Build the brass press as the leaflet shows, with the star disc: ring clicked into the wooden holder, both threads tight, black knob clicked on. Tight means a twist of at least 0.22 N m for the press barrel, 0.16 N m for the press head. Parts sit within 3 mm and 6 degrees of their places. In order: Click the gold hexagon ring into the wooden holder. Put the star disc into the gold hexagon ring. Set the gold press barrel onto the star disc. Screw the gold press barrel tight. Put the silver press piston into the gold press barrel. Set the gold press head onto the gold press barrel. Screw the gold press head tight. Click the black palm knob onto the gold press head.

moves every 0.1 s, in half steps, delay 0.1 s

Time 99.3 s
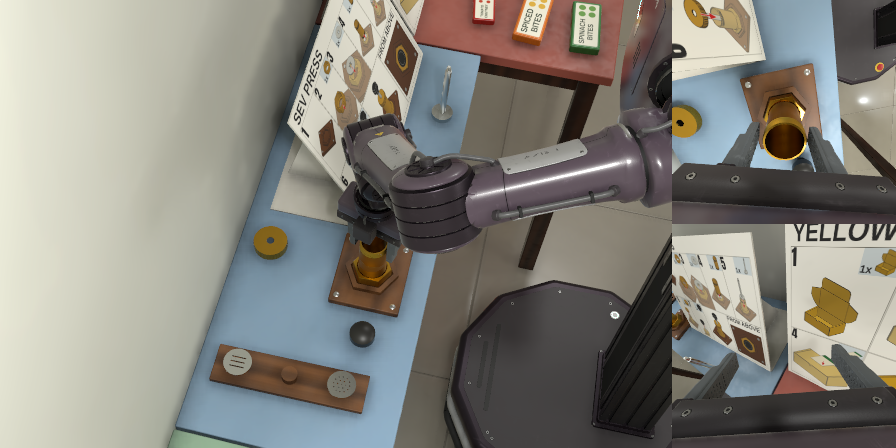C558 R546826604435565460468525591110e643733593 L518853453501600501586500449056e531734397

hold
L502498496500476500500
L502498496500434500500
L502500496500406500500
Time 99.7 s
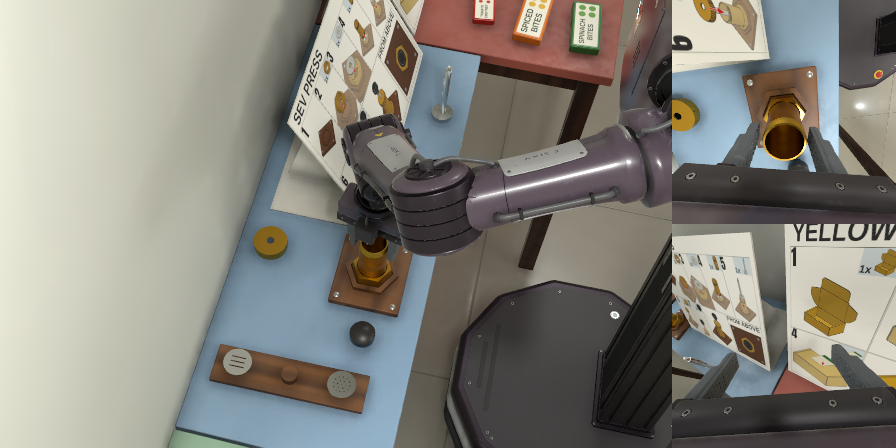C558 R546826604435565460468525591110e643733593 L518853453501600501592500462056e531735397

L500500498500398500500
L500500498498398500500
L502500498498398498500
L502500498500396498500
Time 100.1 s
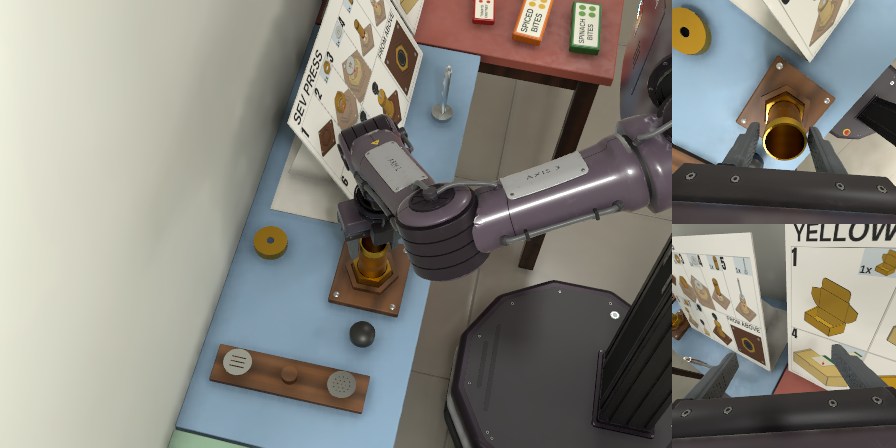C558 R546826604435565460468525591110e643733593 L518853453500600501593499537056e534741393

L502498498500396500500
L502498496500398500500e508520494
L502500498500398500500
L500500498500396500500
